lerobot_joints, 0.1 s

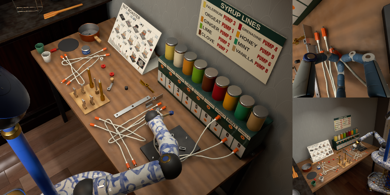R joints 31 70 74 108 80 -42 43, 592 236 18, 42 38 -82, -61 -55 -57, 9, tips 0 -15 131, 10 4 132, -10 5 132. Torso joints 513. Base. Camera -20 -502 1324, 38 53 -76, 81 -59 0
{"j1.pos": 31.5, "j2.pos": 70.3, "j3.pos": 74.5, "j4.pos": 107.8, "j5.pos": 80.2, "j6.pos": -41.7, "j7.pos": 43.5, "grip.pos": 6, "thumb_x.pos": 0.0, "thumb_y.pos": -15.2, "thumb_z.pos": 130.9, "index_x.pos": 9.6, "index_y.pos": 4.2, "index_z.pos": 132.2, "middle_x.pos": -10.3, "middle_y.pos": 4.9, "middle_z.pos": 132.1, "t1.pos": 513.0, "forward.pos": 0.0, "left.pos": 0.0, "turn_left.pos": 0.0}

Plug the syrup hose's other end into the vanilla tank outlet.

{"j1.pos": 31.7, "j2.pos": 69.5, "j3.pos": 75.3, "j4.pos": 107.8, "j5.pos": 81.8, "j6.pos": -42.0, "j7.pos": 42.6, "grip.pos": 0, "thumb_x.pos": 0.0, "thumb_y.pos": -15.0, "thumb_z.pos": 130.6, "index_x.pos": 4.9, "index_y.pos": 2.6, "index_z.pos": 128.9, "middle_x.pos": -6.2, "middle_y.pos": 3.5, "middle_z.pos": 129.2, "t1.pos": 513.0, "forward.pos": -0.1, "left.pos": 0.0, "turn_left.pos": 0.0}
